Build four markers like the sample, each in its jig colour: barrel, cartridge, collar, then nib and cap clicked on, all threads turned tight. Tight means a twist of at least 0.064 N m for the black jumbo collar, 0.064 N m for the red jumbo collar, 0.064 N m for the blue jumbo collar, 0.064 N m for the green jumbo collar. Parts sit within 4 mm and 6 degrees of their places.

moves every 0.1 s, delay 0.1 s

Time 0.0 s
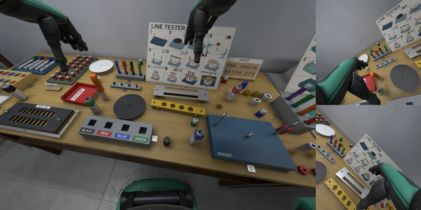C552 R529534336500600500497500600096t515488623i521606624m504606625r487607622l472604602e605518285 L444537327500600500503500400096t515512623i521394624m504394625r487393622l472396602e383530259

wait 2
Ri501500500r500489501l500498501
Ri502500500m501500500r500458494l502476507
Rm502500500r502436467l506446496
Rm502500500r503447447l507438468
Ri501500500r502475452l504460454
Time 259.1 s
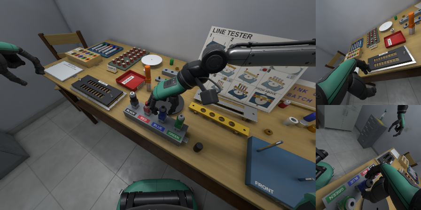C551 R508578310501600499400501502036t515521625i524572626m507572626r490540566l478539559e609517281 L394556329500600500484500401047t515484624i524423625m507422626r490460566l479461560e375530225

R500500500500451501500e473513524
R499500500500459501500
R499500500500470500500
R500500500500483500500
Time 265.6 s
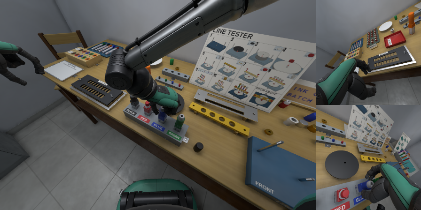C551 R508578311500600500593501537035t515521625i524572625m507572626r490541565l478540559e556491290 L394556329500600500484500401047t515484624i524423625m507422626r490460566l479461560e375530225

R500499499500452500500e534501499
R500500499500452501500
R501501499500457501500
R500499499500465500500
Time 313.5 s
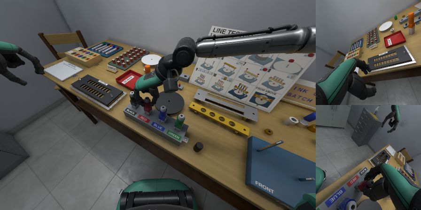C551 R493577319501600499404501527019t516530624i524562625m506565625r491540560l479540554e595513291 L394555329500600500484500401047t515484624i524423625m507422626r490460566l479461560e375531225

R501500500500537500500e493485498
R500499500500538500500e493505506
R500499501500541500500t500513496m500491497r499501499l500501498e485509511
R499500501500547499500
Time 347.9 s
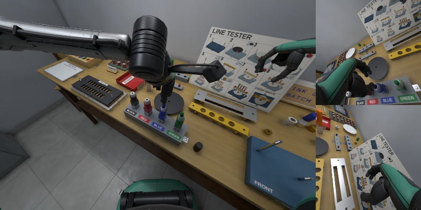C551 R604556337500600500477500597046t515516624i524577625m506578625r490540566l478539560e632532237 L511566315500600499473499404025t515472623i523432625m506432625r490460566l479461559e417512290

R474512514499499500500t501517497i499493499m500493498r500500498l501501498 L486485502t501518501
R465514517500499500500t500502500i500498500m500497500r500500501l501500500 L472479503501499499500t499503499
R459516519t500502501r500500501 L457485504t499495499
R456518521t499498501i501498501m500498501r500500501l500500501 L448493505500499500500t499493499e455506468
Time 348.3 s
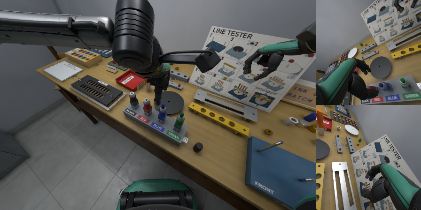C551 R593560342500600499476501597027t516529623i523571624m506571624r490540565l479539559e631528242 L504561315500600500474500404054t516492625i523423625m506423625r490460566l479461559e411511285

R455519522i500497501m500497501e487478534 L445498506500499500500e456508464
R456519523i500499500m500499500e485479535 L446498507500498500500t500498500e459511462
R456517523t502517496i499493499m499492498r500500498l500500498e482482537 L446497507
R456521521t500500501i500499500m500499500r500501500l501500500e479488538 L446499506
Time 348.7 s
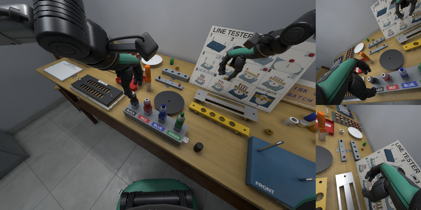C551 R574568352500600500476500597027t515526624i524569625m506568625r490540566l479539560e626519256 L481558318501600500476500403048t515485624i523423625m506422625r490460566l479461559e392515269

R456519522t501508498i500495499m500495499r500500499l500500499e476490538 L446498507500498500500
R457521522500499500500t499491502i501502501m500503501r500500501l500500501e472494539 L446499507
R457520523e470496537 L446498507
R458522522m500503501e468499536 L446499506500499501500
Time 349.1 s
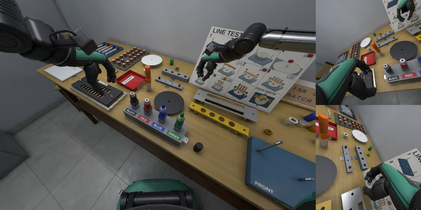C551 R555577362500600499475501597016t516533623i524565625m506564624r490540565l479539559e615515274 L458558321501600500478500402047t515485624i523423625m506422625r490460566l479461559e380522251

R462522520i500501500e468503531 L446497507500498500500
R468521517e472505525 L446497507500498500500
R478517512 L446498506
R489515506 L446499506500498500500
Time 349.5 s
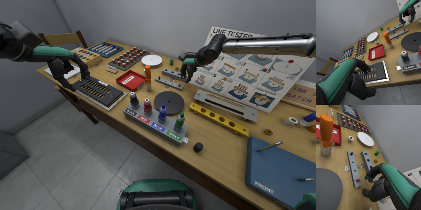C551 R538587370500600499475501597026t515526624i524567626m506567625r490540566l478539560e601516287 L434557324501600500480501402047t515485624i523423625m506422625r490460566l479461559e376528235

R496507504 L446497507
R498504501 L447497507500499501500
L450498506500499501500
L456499505500498500500
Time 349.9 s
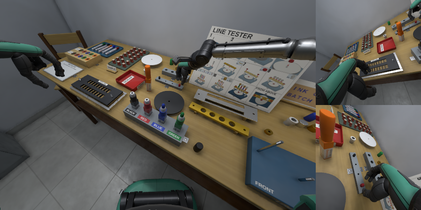C551 R535591372500600499475501597026t515526624i524567625m506567625r490540566l478539560e598517290 L410556327500600500482500402047t515485624i523423625m506422625r490460566l479461559e375530227

L466499504
L477498503
L489499502
hold
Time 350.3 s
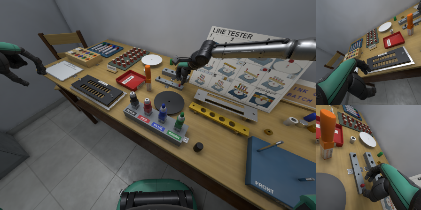C551 R535591372500600500475500597026t515526624i524567625m506567625r490540566l478539560e598517290 L395556329501600500484500401047t515485624i523423625m506422625r490460566l479461559e375531225

L500500500
hold
R500501500
R500507500
R501514501
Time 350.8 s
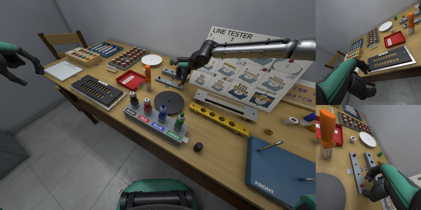C551 R535591372500600500475500597026t515526624i524567625m506567625r490540566l478539560e598518290 L394556329500600500484500401047t515485624i523423625m506422625r490460566l479461559e375531225

R501516501
R500515500
R500509499
hold
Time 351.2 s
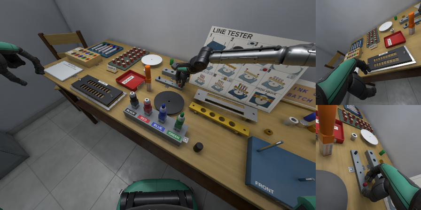C551 R535596372500600500475500597026t515526624i524567625m506567625r490540566l478539560e597520291 L394556329500600500484500401047t515485624i523423625m506422625r490460566l479461559e375531225

hold
Rt500506500i500495500m500495500
hold
Rt500506500i500494500m500495500
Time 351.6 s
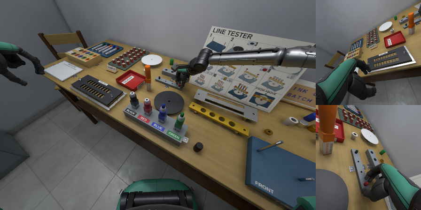C551 R535598372500600500475500597025t515527625i524567626m506566625r490540566l478539560e597521291 L394556329500600500484500401047t515485624i523423625m506422625r490460566l479461559e375531225

Rt500505500i500494500m500495500
Rt500505500i500494500m500495500
Rt500505500i500494500m500495500
Rt500505500i500494500m500495500
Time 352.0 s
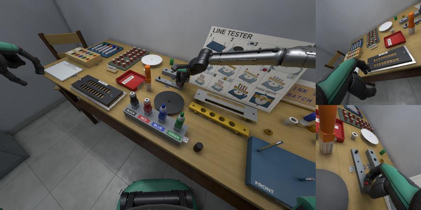C551 R535598372500600500475500597009t515535625i524559626m506559625r490540566l478539560e597521291 L394556329500600500484500401047t515485624i523423625m506422625r490460566l479461559e375531225

Rt500505500i500493500m500495500
Rt500500499i499499500m500495500
Rt501504498i499496498m500499499
Rt501510497i498495498m500498498r500500499l501500499
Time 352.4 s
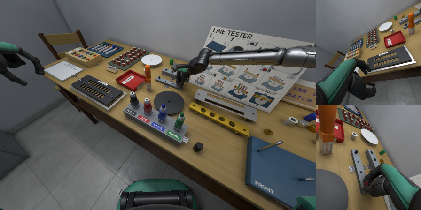C551 R535598372500600500475500597005t515536625i524556627m506554626r490540566l478539560e597521291 L394556329500600500484500401047t515485624i523423625m506422625r490460566l479461559e375531225

Rt502515495i498492497m500496497r500500497l501500497
Rt502516495i498492497m500495497
Ri498491497m499494497r500500497
R500496500t502514496r500500497l501500497
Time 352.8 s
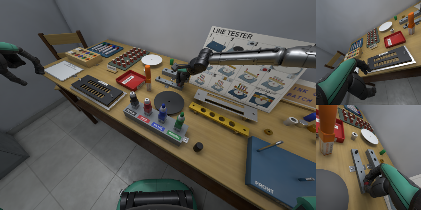C551 R535598372500600500475500597002t515538624i524556626m507555625r490540563l479539557e597521291 L394556329500600500484500401047t515485624i523423625m506422625r490460566l479461559e375531225

R500488500
R496479496e502488496
R490471488r500500497l500500498e503483494
R484466480e504483493
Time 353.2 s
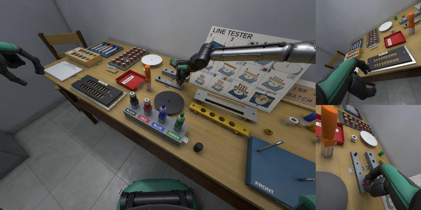C551 R534592371500600500475500597002t514539625i524556626m506555625r490540561l479539555e598519290 L394556329500600500484500401047t515485624i523423625m506422625r490460566l479461559e375531225

R479465474e503481493
R476466471r500501498l500501498
R474468468
R472474465
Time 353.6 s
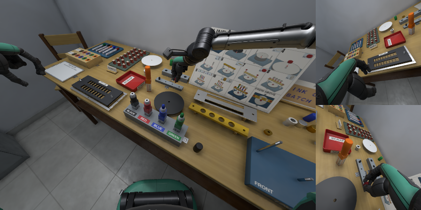C551 R524578359500600500475500597002t514539625i524556626m506554625r490540558l479540552e599511288 L394556329500600500484500401047t515485624i523423625m506422625r490460566l479461559e375531225

R471477464i498490496m500495498r499501499l500501499e491482498
R470481463
R469483462
R469484461t502513495i497492497r500502499l500501500
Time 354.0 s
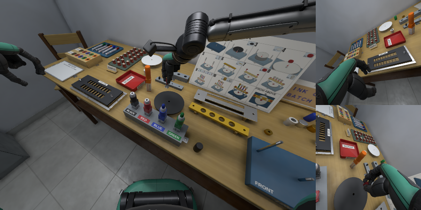C551 R512568343500600500475500597001t514539625i525555626m506554625r490541557l478541551e596504286 L394556329500600500484500401047t515485624i523423625m506422625r490460566l479461559e375531225

R469485461e481484502
R470487463t502512496i497491497m500496498e480484502
R472491466e479485502
R478495473
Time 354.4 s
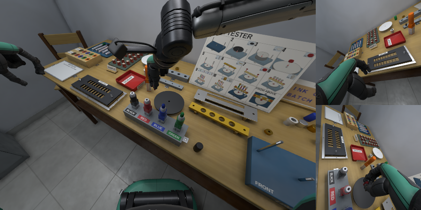C551 R499562327500600500475500597000t515541624i525557626m505552624r490543556l478542551e589497287 L394556329500600500484500401047t515485624i523423625m506422625r490460566l479461559e375531225

R486501482
R493503491
R497503496
R499501498
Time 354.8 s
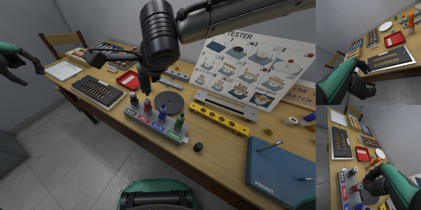C551 R493562320500600500475500597000t515541624i525557627m505552624r490543556l478542551e583494288 L394556329500600500484500401047t515485624i523423625m506422625r490460566l479461559e375531225

hold
hold
R500500500
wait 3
R501500499500500502500
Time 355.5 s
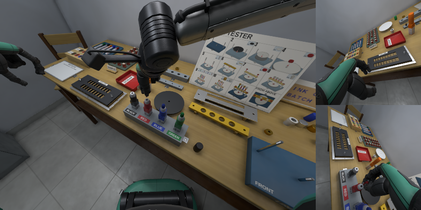C551 R493562319500600500475500597000t515541624i525557627m505552624r490543556l478542551e583494288 L394556329500600500484500401047t515485624i523423625m506422625r490460566l479461559e375531225

R501501498501500504500
R502501497502500505500
R503502497502500506500
R502502497501500506500
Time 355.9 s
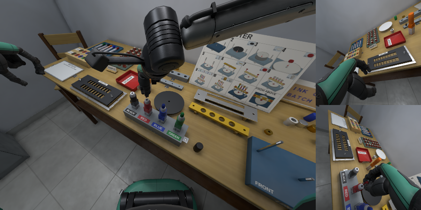C551 R493563319495600501475497597000t515541624i525557627m505552624r490543556l478542551e585495287 L394556329500600500484500401047t515485624i523423625m506422625r490460566l479461559e375531225

R501501498500500504500
R501500499500500502500
R500500499500500501500
hold
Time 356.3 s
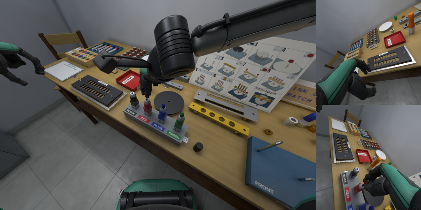C551 R494563318489599502475495597000t515541624i525557627m505552624r490543556l478542551e589497287 L394556329500600500484500401047t515485624i523423625m506422625r490460566l479461559e375531225

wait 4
R500501500
R500502500500500499500
R500503500
R500503500500500499500
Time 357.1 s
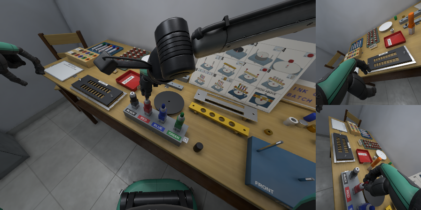C551 R493564318488599502475495597000t515541624i525557627m505552624r490543556l478542551e588497287 L394556329500600500484500401047t515485624i523423625m506422625r490460566l479461559e375531225

R500503500
R500503500
R500504500
R500505499
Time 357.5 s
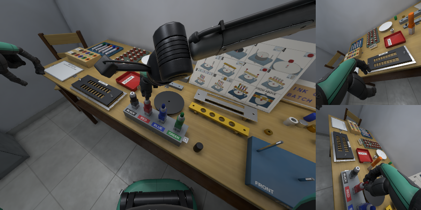C551 R493565318490599502475495597000t515541624i525557627m505552624r490543556l478542551e588497288 L394556329500600500484500401047t515485624i523423625m506422625r490460566l479461559e375531225

R501505499
R501504500
R500503500
R500502500
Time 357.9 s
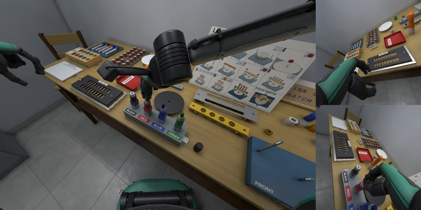C551 R494568318490599502475495597000t515541624i525557627m505552624r490543556l478542551e588498288 L394556329500600500484500401047t515485624i523423625m506422625r490460566l479461559e375531225

hold
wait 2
Rt501509496i497491497m500498499
Rt501500498i499499498m501505500r500498503l501499503
Rt500489500i500508499m501513501r500499505l501497505
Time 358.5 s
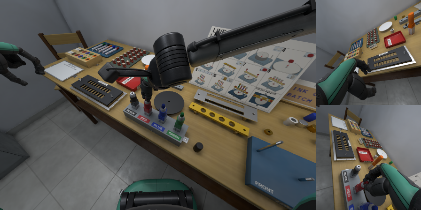C551 R494568318490599502475495597000t515541624i525557627m505552624r490543556l478542551e588499288 L394556329500600500484500401047t515485624i523423625m506422625r490460566l479461559e375531225

Rt500486501i500511500m501515502r500498506l500498504
Rt500486501i500509499m501515502
Rt500493501i498505499m500512502r500500502l500500502
Ri498502499m500504500r500500502
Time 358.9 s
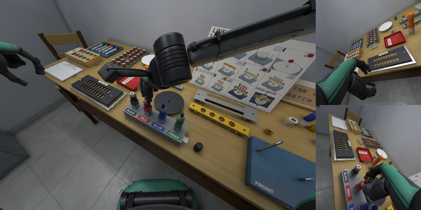C551 R494568318490599502475495597019t515531624i526566626m506563625r490541561l478539556e588499288 L394556329500600500484500401047t515485624i523423625m506422625r490460566l479461559e375531225

Ri498500500m500499500r500500502
R500497500500500498500i499498500m500497500r500500502l501500502
R499492501499500496500r500500502e492490498
R497487504499500494500
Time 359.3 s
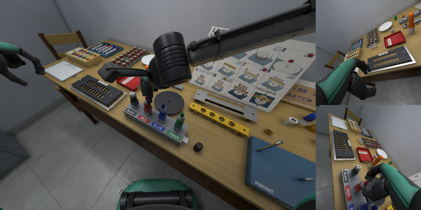C551 R494568318490599502475495597028t515526625i523569625m506569625r490541564l478539557e587498288 L394556329500600500484500401047t515485624i523423625m506422625r490460566l479461559e375531225

R496486509499500493500l500500501
R496490512498500495500
R496496513
R497500511500500499500
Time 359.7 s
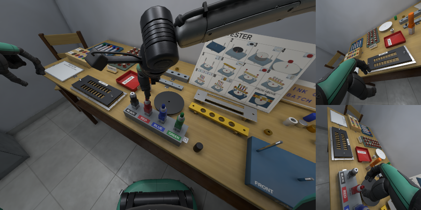C551 R493563322499600500475500597026t515526625i523567625m506568625r490541565l479539559e582495288 L394556329500600500484500401047t515485624i523423625m506422625r490460566l479461559e375531225

R498501507
R499500503
R500499501
hold
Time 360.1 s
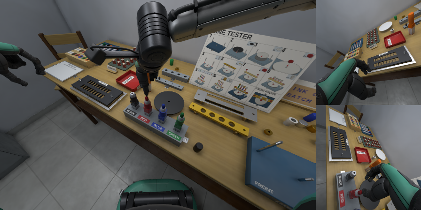C551 R491563325500600500475500597026t515526625i523567625m506568625r490541565l478539559e581495289 L394556329500600500484500401047t515485624i523423625m506422625r490460566l479461559e375531225

hold
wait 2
R500502499
R499504499
R499506499
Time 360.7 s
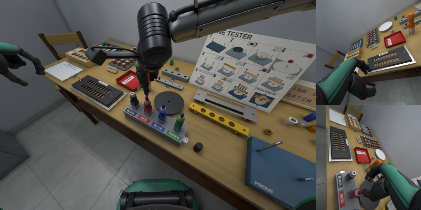C551 R491564325500600500475500597026t515526625i523567625m506568625r490541565l478539559e581495290 L394556329500600500484500401047t515485624i523423625m506422625r490460566l479461559e375531225

R500507499
R501509499
R501511500
R501512501
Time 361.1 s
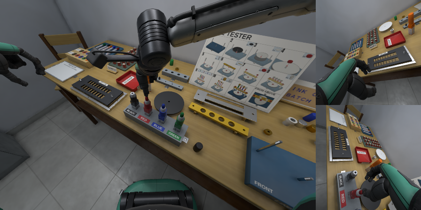C551 R491565325500600500475500597025t514527624i523567625m506568625r490541565l478539559e580496291 L394556329500600500484500401047t515485624i523423625m506422625r490460566l479461559e375531225

R501514501t501499500
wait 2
Rt502498501
L500500502
R501512500
R501504500t503498502e499496498
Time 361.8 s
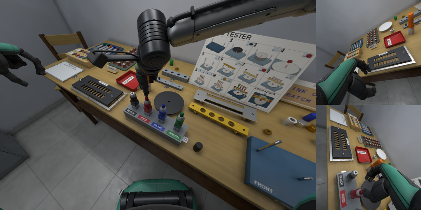C551 R491565325500600499475501597026t514527623i523567625m506568625r490541565l478539559e580497291 L394556329500600500484500401047t515485624i523423625m506422625r490460566l479461559e375531226

R502495503
R504488517501497500500
R507484532501494501500t500499500
R511490542501492501500t499501499
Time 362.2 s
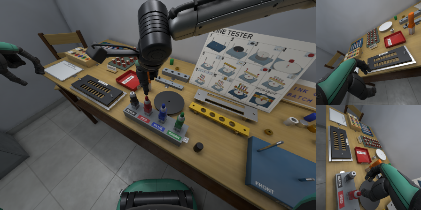C551 R492563326501600499475501597027t516525625i523567625m506568625r490541565l478539559e581495289 L394556329500600500484500401047t515485624i523423625m506422625r490460566l479461559e375531225

R513497550501490500500e507513504
R513501554501490500500e503514506
R512501554501490501500t499501500e499517509
R512503553501490501500
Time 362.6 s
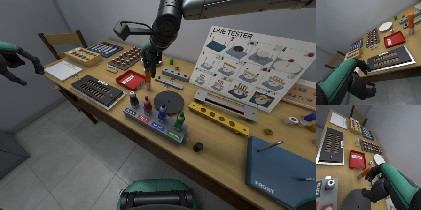C551 R497560348500600499461501592027t516526624i523567625m506568625r490541565l478539559e584501291 L394556329500600500484500401047t515485624i523423625m506422625r490460566l479461559e375531225

R512508551500490500500
R511518548500489500500
R510528544501489501500
R508538538501489501500
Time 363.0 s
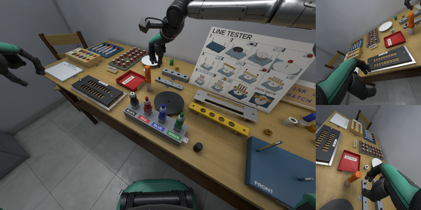C551 R501563368501600499448501586026t515526624i523567625m506568625r490541565l478539559e580512297 L394556329500600500484500401047t515485624i523423625m506422625r490460566l479461559e375531225

R507543532501490500500e481531511
R505543526501491500500
R504538521501492501500
R502529514501495501500
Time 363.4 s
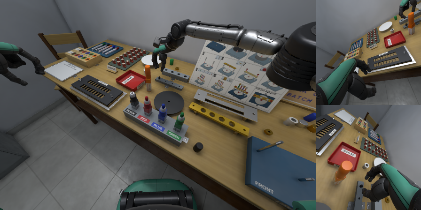C551 R505581385501600499434501575026t515527624i523567625m506568625r490541565l478539559e573526301 L394556329500600500484500401047t515485624i523423625m506422625r490460566l479461559e375531225

R501519507501497500500
R500510503
R500505501
R500502500
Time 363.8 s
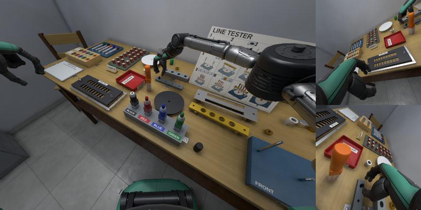C551 R506590389500600500430500571026t515527624i523567625m506568625r490541565l478539559e568533302 L394556329500600500484500401047t515485624i523423625m506422625r490460566l479461559e375531225

hold
hold
hold
hold
R500507499
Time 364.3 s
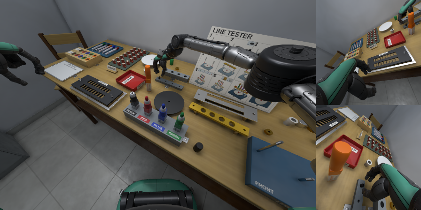C551 R506591389500600500430500572026t515527624i523567625m506568625r490541565l478539559e568533302 L394556329500600500484500401047t515485624i523423625m506422625r490460566l479461559e375531225

R500514498
R500517499
R499515500
R499509499
